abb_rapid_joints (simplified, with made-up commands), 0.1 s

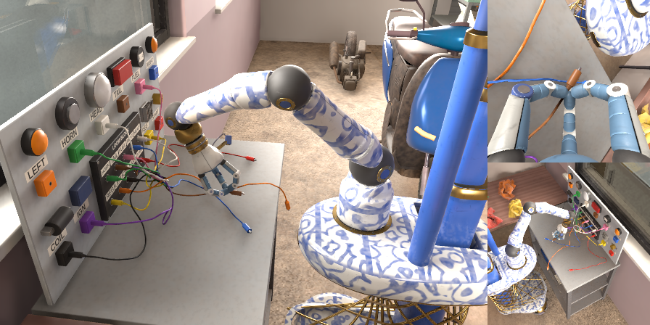R joints -32 42 -46 92 25 91 -134, 431 19 70, -52 6 -85, -30 92 25, 2, tips 0 -11 132, 11 6 131, -2 3 133. Torso joints 421. Base. Camera 264 972 742, 11 -85 -51, -99 -13 1
MoveAbsJ [-31.9,41.8,-46.5,92.0,24.7,91.1,-133.6], v10, fine, tool0;
g_MoveTo 2.1;
Set_thumb [0.0,-10.6,132.5];
Set_index [11.2,6.4,130.5];
Set_middle [-2.2,2.8,133.0];
Set_torso [421.1];
Set_base [0.0,0.0,0.0];

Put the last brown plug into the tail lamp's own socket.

MoveAbsJ [-34.0,37.9,-50.9,91.9,25.0,92.7,-124.3], v200, fine, tool0;
g_MoveTo 0.6;
Set_thumb [0.0,-7.4,130.2];
Set_index [10.7,6.6,129.8];
Set_middle [2.8,-1.5,128.7];
Set_torso [420.1];
Set_base [0.1,0.0,0.0];
